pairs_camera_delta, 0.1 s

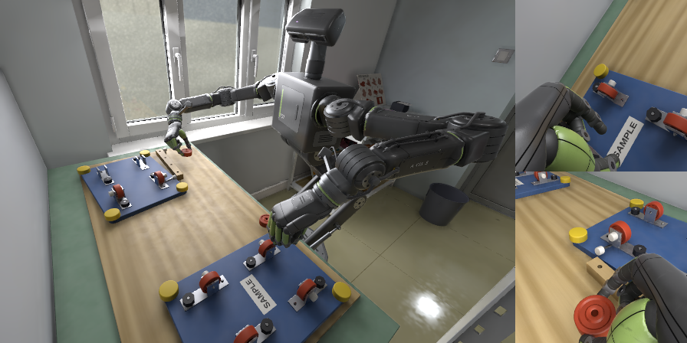R -323 -91 1043, 47 85 25, -33 43 -84, 27, tips 15 17 124, 15 74 125, 7 45 63, -10 41 57, -22 41 52. L 61 150 511, -8 85 52, 99 0 16, 14, tips 15 -26 124, 15 -67 125, 6 -44 74, -9 -40 66, -21 -39 59. Base. Camera 565, 8 -85 -52

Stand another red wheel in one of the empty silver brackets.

R: position x=-12 y=-17 z=-17 rotation rx=-1.3 ry=-7.1 rz=+3.7 grip=-15 thumb thumb_x=+1 thumb_y=+19 thumb_z=-4 index index_x=+2 index_y=-18 index_z=-4 middle middle_x=+0 middle_y=+0 middle_z=+0 ring ring_x=-1 ring_y=+1 ring_z=-1 little little_x=+0 little_y=+1 little_z=-1 | L: grip=+1 thumb thumb_x=+0 thumb_y=+0 thumb_z=+0 index index_x=+0 index_y=+0 index_z=+0 middle middle_x=+0 middle_y=+0 middle_z=+0 ring ring_x=+0 ring_y=+0 ring_z=+0 little little_x=+0 little_y=+0 little_z=+1 | base forward=+0 left=+0 turn_left=+0.0
